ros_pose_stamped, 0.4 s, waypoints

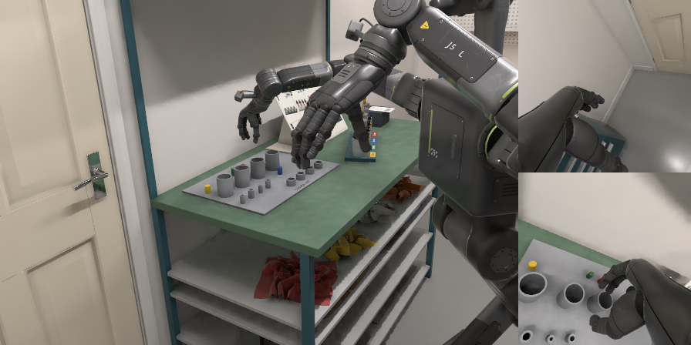R 468 -567 188, 0 0 -100, 48 -88 0, 42, tips 15 18 124, 24 75 125, 6 75 126, -10 40 66, -22 39 60. L 406 291 423, 0 0 -100, -97 -25 0, 96, tips 15 12 123, 21 -106 124, 4 -106 125, -13 -107 122, -28 -104 102. Base. Camera 583 973 668, -8 -93 -37, -99 11 -5
right_pose: {position: {x: 0.4682, y: -0.5672, z: 0.1884}, orientation: {x: -0.969, y: -0.247, z: 0.002, w: 0.002}}
right_gripper: {position: 0.0423}
right_thumb: {thumb_x: 0.0148, thumb_y: 0.0177, thumb_z: 0.1243}
right_index: {index_x: 0.0239, index_y: 0.0752, index_z: 0.1254}
right_middle: {middle_x: 0.0062, middle_y: 0.0748, middle_z: 0.1256}
right_ring: {ring_x: -0.0102, ring_y: 0.0400, ring_z: 0.0658}
right_little: {little_x: -0.0216, little_y: 0.0386, little_z: 0.0596}
left_pose: {position: {x: 0.4059, y: 0.2910, z: 0.4226}, orientation: {x: -0.790, y: 0.614, z: 0.000, w: 0.002}}
left_gripper: {position: 0.0960}
left_thumb: {thumb_x: 0.0151, thumb_y: 0.0120, thumb_z: 0.1231}
left_index: {index_x: 0.0211, index_y: -0.1057, index_z: 0.1242}
left_middle: {middle_x: 0.0040, middle_y: -0.1062, middle_z: 0.1253}
left_ring: {ring_x: -0.0125, ring_y: -0.1069, ring_z: 0.1215}
left_little: {little_x: -0.0281, little_y: -0.1044, little_z: 0.1022}
base: {forward: 0.0000, left: 0.0000, turn_left: 0.000}

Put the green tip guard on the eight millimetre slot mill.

right_pose: {position: {x: 0.4997, y: -0.6454, z: 0.1226}, orientation: {x: -0.963, y: -0.271, z: 0.000, w: -0.001}}
right_gripper: {position: 0.0343}
right_thumb: {thumb_x: 0.0150, thumb_y: 0.0243, thumb_z: 0.1232}
right_index: {index_x: 0.0239, index_y: 0.0713, index_z: 0.1244}
right_middle: {middle_x: 0.0062, middle_y: 0.0702, middle_z: 0.1244}
right_ring: {ring_x: -0.0102, ring_y: 0.0400, ring_z: 0.0646}
right_little: {little_x: -0.0215, little_y: 0.0388, little_z: 0.0584}
left_pose: {position: {x: 0.4064, y: 0.2903, z: 0.4226}, orientation: {x: -0.790, y: 0.614, z: 0.000, w: 0.001}}
